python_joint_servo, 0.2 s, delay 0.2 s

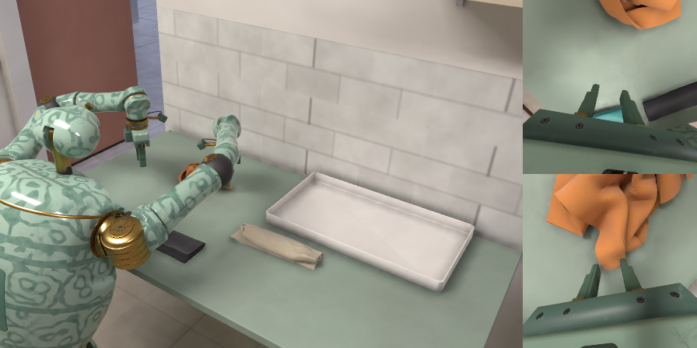R joints 126 11 -109 51 -96 95 60, 723 -103 37, 9 9 -99, 78 61 13, 36. L joints 129 29 -86 98 -117 125 -8, 545 113 123, 0 0 -100, -57 -82 0, 38. Torso joints 111. Base. Camera -521 -1063 972, 72 48 -50, 56 -83 2
right.servo_j([2.198, 0.187, -1.911, 0.887, -1.680, 1.650, 1.056])
right.gripper.move(0.036)
left.servo_j([2.258, 0.510, -1.507, 1.708, -2.034, 2.173, -0.136])
left.gripper.move(0.038)
torso.move(0.111)
base.move(0.000, 0.000, 0.000)

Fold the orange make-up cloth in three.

right.servo_j([2.165, 0.179, -1.912, 0.881, -1.685, 1.622, 1.053])
